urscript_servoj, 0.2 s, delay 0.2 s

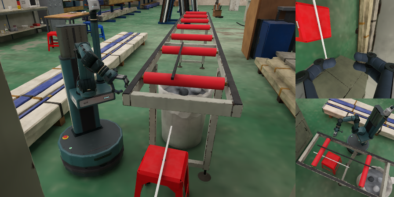R joints 11 -2 0 96 47 59 -70, 582 57 871, 54 54 -64, 46 45 77, 28, tips 0 -22 109, 10 21 109, -10 20 109. Torso joints 356. Camera 1475 -373 1320, -75 48 -45, 54 84 0
servoj([0.1903, -0.0342, 0.0074, 1.6760, 0.8136, 1.0265, -1.2229])
rq_move(187)
set_thumb([0.000, -0.022, 0.109])
set_index([0.010, 0.021, 0.109])
set_middle([-0.010, 0.020, 0.109])
set_torso([0.356])

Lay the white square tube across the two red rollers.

servoj([0.1874, -0.0302, 0.0076, 1.6551, 0.8051, 1.0409, -1.2066])
set_torso([0.313])
